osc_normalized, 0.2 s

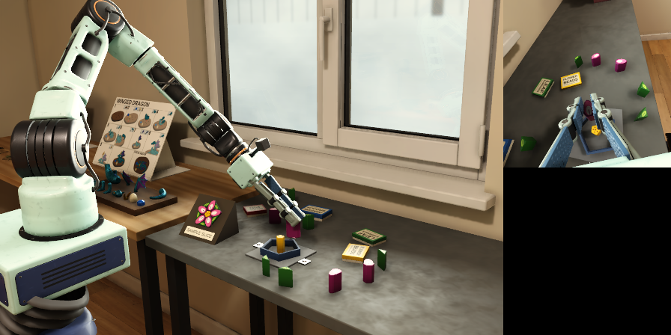R 513 -165 906, 21 -68 -71, -96 -29 -1, 18. Base. Camera -394 -875 1343, 71 65 -27, 67 -74 -4

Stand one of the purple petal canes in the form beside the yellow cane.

[0.001, 0.004, -0.031, -0.011, 0.015, -0.001, 0.98, 0.000, 0.000, 0.000]
